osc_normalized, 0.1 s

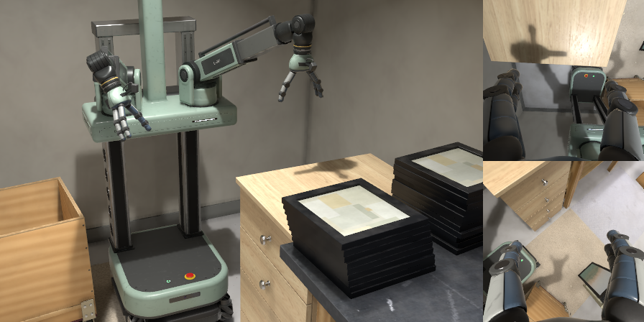R 546 -203 403, 45 32 -83, 75 -65 16, 126, tips 0 -75 146, 12 74 147, -12 74 147. L 557 374 455, 1 0 -100, 0 -100 0, 126, tips 0 75 145, 12 -74 147, -12 -74 147. Camera 2208 -540 1023, -85 35 -40, 39 92 0

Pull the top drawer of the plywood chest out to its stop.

[0.002, 0.001, 0.002, 0.000, 0.000, 0.001, -1.00, 0.000, 0.006, 0.000, 0.000, -0.006, 0.000, 0.000, -0.006, 0.000, 0.001, 0.000, -0.002, 0.001, 0.000, 0.000, -1.00, 0.000, 0.000, 0.000, 0.000, 0.000, 0.000, 0.000, 0.000, 0.000]
